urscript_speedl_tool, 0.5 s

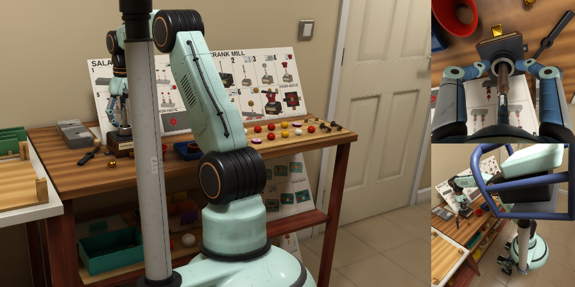R -275 493 1429, 1 100 0, -97 1 25, 50, tips 0 -34 146, 28 16 146, -28 16 147. Base. Camera 600, 1 37 93, 100 -4 0

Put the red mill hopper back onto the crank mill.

speedl(in_tool([0.025, -0.085, -0.166, -0.01, -0.02, 0.11]), a=5)
rq_move(89)
set_thumb([0.000, -0.037, 0.000])
set_index([0.034, 0.019, 0.000])
set_middle([-0.034, 0.019, 0.000])
set_base([0.000, 0.000, 0.000])
